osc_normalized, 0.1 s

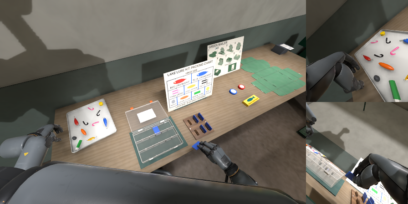R 301 -235 99, 58 55 -60, 44 41 80, 0, tips 17 40 123, 24 54 124, 6 53 124, -14 43 56. L 281 572 98, 4 2 -100, -87 -50 -4, 34, tips 17 -21 123, 26 -72 124, 6 -72 124, -13 -40 66. Base. Head 6 54. Camera 121 8 729, 58 6 -81, 10 -99 0

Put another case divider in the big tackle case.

[0.005, 0.106, 0.043, -0.076, 0.051, 0.150, 1.00, 0.000, 0.000, 0.000, 0.000, 0.000, 0.000, 0.000, 0.000, 0.000, 0.000, 0.000, 0.000, 0.000, 0.000, 0.000, 0.000, 0.000, 0.000, 0.29, 0.000, 0.000, 0.000, 0.000, 0.000, 0.000, 0.000, 0.000, 0.000, 0.000, 0.000, 0.000, 0.000, 0.000, 0.000, 0.000, 0.000]
